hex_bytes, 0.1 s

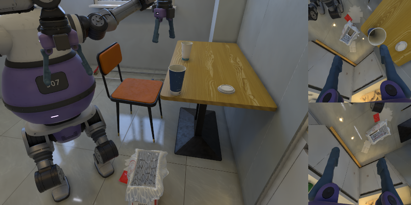R -245 226 485, 0 100 0, 83 0 56, 100. L 46 212 860, 2 100 -3, 70 1 71, 100. Camera 1261, 0 55 83, 100 0 0

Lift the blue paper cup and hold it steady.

8008008008008008000007F58918608007FD780000
